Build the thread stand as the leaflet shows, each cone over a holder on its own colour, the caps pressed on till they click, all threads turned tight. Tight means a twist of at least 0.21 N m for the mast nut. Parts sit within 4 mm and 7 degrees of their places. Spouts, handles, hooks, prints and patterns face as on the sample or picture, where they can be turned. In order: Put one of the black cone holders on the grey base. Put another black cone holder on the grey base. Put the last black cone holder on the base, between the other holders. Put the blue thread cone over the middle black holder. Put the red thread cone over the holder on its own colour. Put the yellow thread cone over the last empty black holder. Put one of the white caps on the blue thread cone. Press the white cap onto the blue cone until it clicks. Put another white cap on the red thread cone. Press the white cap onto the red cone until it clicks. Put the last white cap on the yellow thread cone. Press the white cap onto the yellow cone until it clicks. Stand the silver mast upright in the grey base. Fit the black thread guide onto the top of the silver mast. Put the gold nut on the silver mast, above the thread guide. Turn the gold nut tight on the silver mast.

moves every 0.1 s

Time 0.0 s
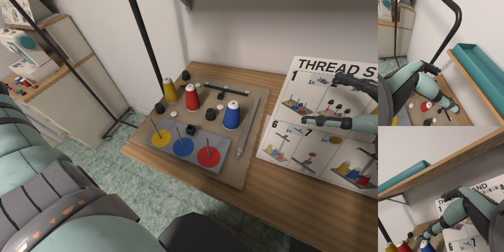C552 R553554296437520575571474566081t513490603i518589604m503590605e569619216 L470511350582533547557462427081t513510603i518411604m503411605e392535304 E536543

R500498498 L500498498
B499503501
B496512504
B492524508
R495498501 B488536513
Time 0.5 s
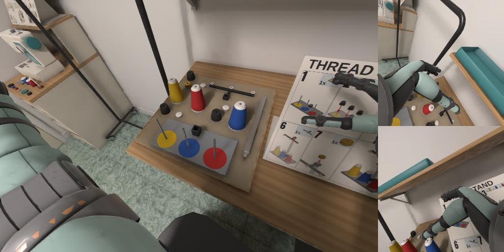C552 R552554296437520575571474566081t513490603i518589604m503590605e569619216 L470511349581534547558463427081t513510603i518411604m503411605e392535304 E536543

B484546516
B482553518
B481557520
B480559521
B479558521
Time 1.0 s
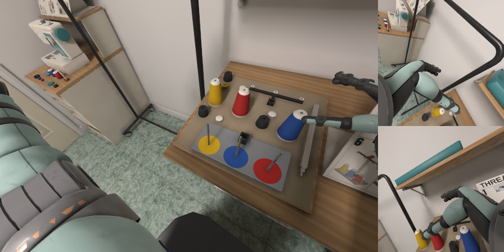C552 R553554296437520575571474566081t513490603i518589604m503590605e573619215 L470511350582533547557462427081t513510603i518411604m503411605e396535303 E536543

B481555519
B483550517
B486542515
B489531511
B493520507
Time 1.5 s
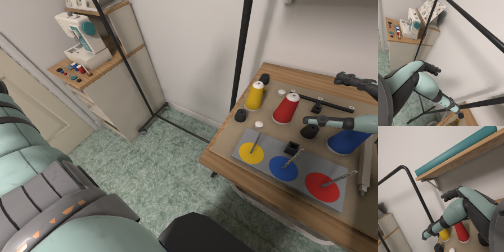C553 R554554296437521575571474566081t513490603i518589604m503590605e572619215 L471512349582533547557462427081t513510603i518411604m503411605e395534303 E536543

hold
R503499497
hold
hold
hold
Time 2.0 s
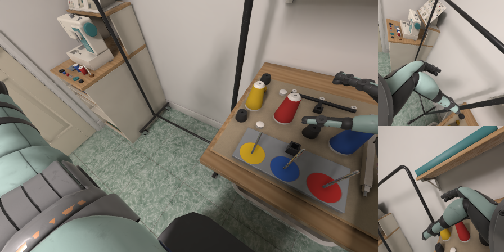C552 R553555296437520575571474566081t513490603i518589604m503590605e569619216 L470511350582534547558462427081t513510603i518411604m503411605e391534304 E536543

hold
hold
hold
hold
hold
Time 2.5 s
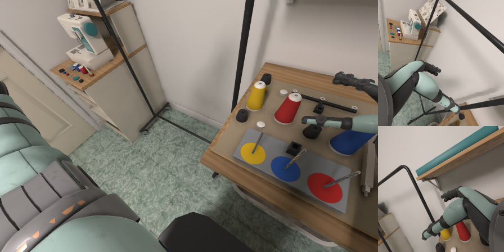C552 R553554296437520575571474566081t513490603i518589604m503590605e569619216 L470511350582534547557462427081t513510603i518411604m503411605e392535304 E536543

hold
L501499498
L505500496498502498500
L510502493496504497500
L515504491495506495500
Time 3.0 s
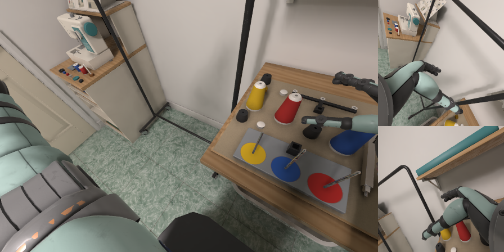C552 R553554296437520575571474566081t513490603i518589604m503590605e569619216 L473513348584532543553458427081t513510603i518411604m503411605e392534304 E536543

L519506488492508493500
L523507484489509491500
L527508480486511490500
L530508475483512488500
L532507471479512485500
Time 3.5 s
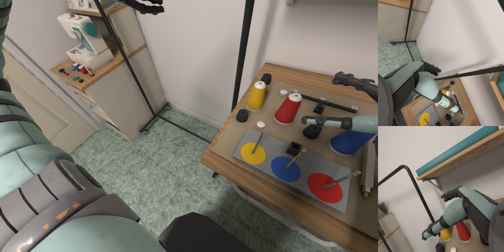C552 R553554296437520575571474566081t513490603i518589604m503590605e569619216 L488517337596522518529431434081t513510603i518411604m503410605e393533305 E536543

L532506466474512484500e505500506
L531504462469512483500e506500506
L530499459464511482500e505499505
L527495458459509482500e506498505
L525489457454507483500e505497505
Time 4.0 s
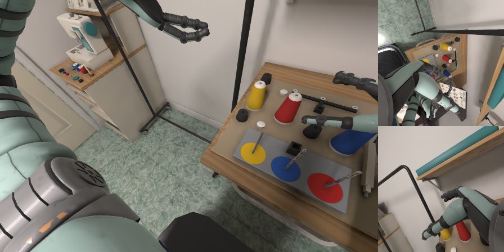C552 R553554296437520575571474566081t513490603i518589604m503590605e569619216 L504517316600492495492401491081t513510603i518411604m503410605e396532308 E536543

L521484460450505484500
L518479466445503486500
L515475474440501489500e504496503
L513473483437499491500e505497504
L512473492434497494500e504496503
